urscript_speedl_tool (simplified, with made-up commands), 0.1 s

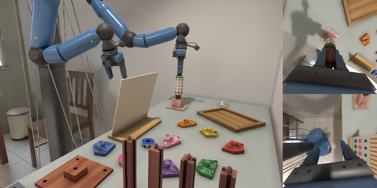R -118 135 891, 16 91 39, 92 0 -39, 69. L 223 124 1041, 0 100 0, -17 0 -99, 28. Base. Camera 346, 0 24 97, 100 0 0

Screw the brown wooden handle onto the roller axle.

right: speedl(in_tool([0.000, 0.000, 0.000, 0.00, 0.00, 0.00]), a=5)
right: rq_move(68)
left: speedl(in_tool([0.001, 0.003, 0.001, 0.00, 0.00, 0.00]), a=5)
left: rq_move(153)
set_base([0.000, 0.000, 0.00])
